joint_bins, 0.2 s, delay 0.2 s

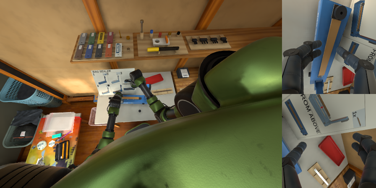R joints -6 0 104 8 -99 40, 546 -197 208, 58 -23 -78, 61 -50 61, 102, tips 0 -60 145, 12 59 146, -12 59 146. L joints -32 -6 93 -13 -32 -160, 481 -13 127, 23 -15 -96, 91 -33 27, 32, tips 0 25 145, 12 -24 146, -12 -24 147. Torso joints 815. Base. Head -27 66. Camera 86 -28 997, 36 -19 -91, -46 -89 0

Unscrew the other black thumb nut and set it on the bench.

125 129 110 143 116 120 207 128 128 128 128 128 128 128 128 128 133 138 114 129 121 126 65 128 128 128 128 128 128 128 128 128 128 128 128 128 128 128
